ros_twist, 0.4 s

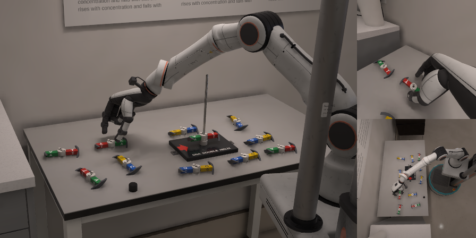R 636 574 52, -22 36 -91, 85 53 0, 36, tips 21 27 177, 21 107 178, 9 62 105, -14 57 94, -30 55 84. Camera -1015 623 794, 91 -16 -38, -16 -99 3

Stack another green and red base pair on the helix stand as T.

twist: {linear: {x: -0.003, y: 0.002, z: -0.065}, angular: {x: 0.00, y: 0.00, z: 0.00}}
gripper: {position: 0.010}
thumb: {thumb_x: 0.000, thumb_y: 0.031, thumb_z: 0.000}
index: {index_x: 0.001, index_y: -0.033, index_z: 0.000}
middle: {middle_x: 0.000, middle_y: 0.000, middle_z: 0.000}
ring: {ring_x: 0.000, ring_y: 0.000, ring_z: 0.000}
little: {little_x: 0.000, little_y: 0.000, little_z: 0.000}
